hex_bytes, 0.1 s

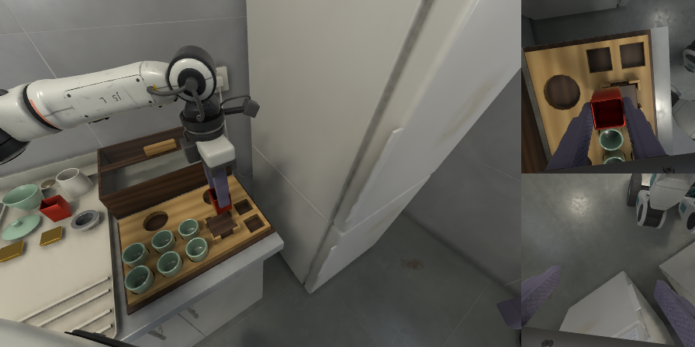R 358 273 37, 0 100 0, -97 0 24, 128. L -95 352 298, 0 100 0, 53 0 -85, 39. Base. Camera 1273, 0 69 72, 100 0 0

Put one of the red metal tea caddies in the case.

8008008008008008000008C58B084E800800800FFF800800800
